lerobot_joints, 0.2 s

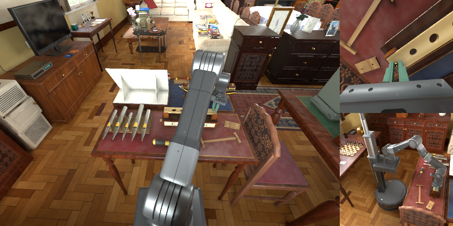R joints 20 66 51 0 64 -166, 668 -296 122, 0 0 -100, 57 82 0, 10. Torso joints 509. Base. Head 0 43. Camera -84 -2 796, 73 0 -68, 0 -100 0
{"j1.pos": 20.4, "j2.pos": 65.6, "j3.pos": 50.8, "j4.pos": 0.0, "j5.pos": 63.6, "j6.pos": -165.8, "grip.pos": 9, "t1.pos": 509.2, "forward.pos": 0.0, "left.pos": 0.0, "turn_left.pos": 0.0, "pan.pos": 0.0, "tilt.pos": 43.0}

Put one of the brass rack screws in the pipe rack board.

{"j1.pos": 20.4, "j2.pos": 65.9, "j3.pos": 50.8, "j4.pos": 0.1, "j5.pos": 63.3, "j6.pos": -165.8, "grip.pos": 0, "t1.pos": 509.1, "forward.pos": 0.1, "left.pos": 0.0, "turn_left.pos": 0.0, "pan.pos": 0.0, "tilt.pos": 43.0}
